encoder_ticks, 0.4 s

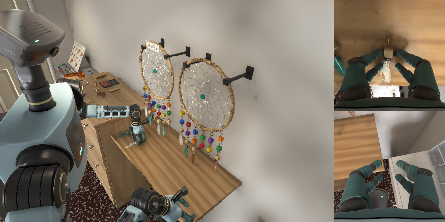R joints -6 40 -26 133 10 -70 125, 436 -174 163, 63 12 -77, 19 -98 0, 29, tips 19 -22 131, 19 23 131, -19 22 131, -19 -22 131. L joints -17 42 6 97 42 -81 113, 337 439 16, 0 0 -100, 38 -92 0, 28, tips 19 23 131, 19 -22 131, -19 -22 131, -19 22 131. Torso joints 866. Base. Camera 269 -566 874, 21 82 -54, 97 -25 -1
1974,2504,1748,3557,2163,1251,3472,29,19,-22,131,19,23,131,-19,22,131,-19,-22,131,1853,2525,2111,3148,2528,1121,3331,28,19,23,131,19,-22,131,-19,-22,131,-19,22,131,866,0,0,2048

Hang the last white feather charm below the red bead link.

1974,2504,1749,3557,2163,1251,3472,29,19,-22,131,19,23,131,-19,22,131,-19,-22,131,1853,2525,2111,3148,2528,1122,3332,18,19,17,131,19,-15,131,-19,-17,131,-19,17,131,866,0,0,2048
